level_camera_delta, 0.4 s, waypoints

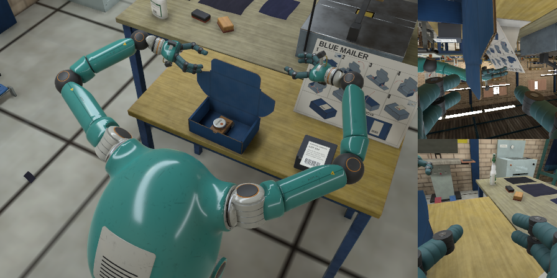R 303 933 1138, -65 25 71, 72 -7 69, 58, tips 0 -38 145, 12 37 146, -12 37 146. L -40 931 1163, 95 24 -20, 23 -8 97, 65, tips 0 42 145, 12 -40 146, -12 -40 146. Base. Camera 1976, -1 77 64, 100 1 0

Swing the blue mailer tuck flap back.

R501501500500499499499t500500500i500500500m500500500 L500500500500500500501t500500500i500500500m500501500 B483506498
